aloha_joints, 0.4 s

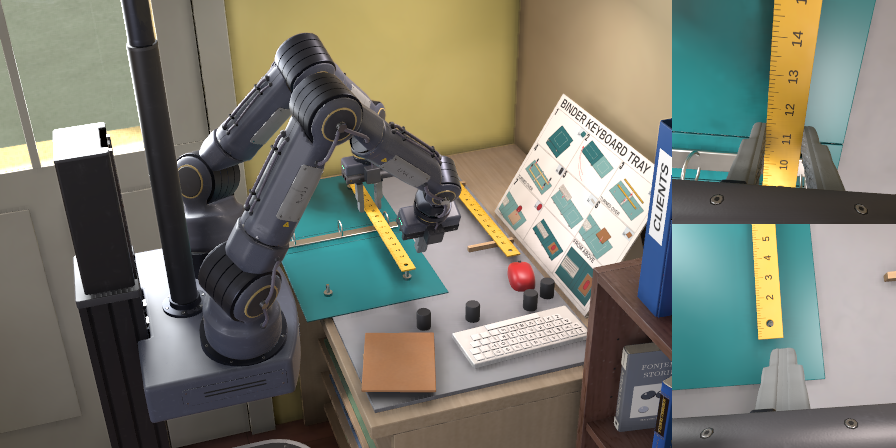R joints -26 33 -17 105 24 45 84, 443 -37 119, 0 47 -89, 100 1 0, 0. L joints -42 54 -73 110 44 49 43, 427 272 52, 0 0 -100, 100 0 0, 29. Torso joints 479. Base. Camera -74 -1531 1111, 19 84 -51, 96 -26 -6
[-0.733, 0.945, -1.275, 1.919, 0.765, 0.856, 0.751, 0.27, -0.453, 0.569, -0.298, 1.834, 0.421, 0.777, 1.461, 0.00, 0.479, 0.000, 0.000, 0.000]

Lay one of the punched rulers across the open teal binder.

[-0.692, 0.972, -1.229, 1.927, 0.807, 0.811, 0.729, 0.21, -0.453, 0.569, -0.298, 1.835, 0.421, 0.777, 1.461, 0.00, 0.479, 0.000, 0.000, 0.000]
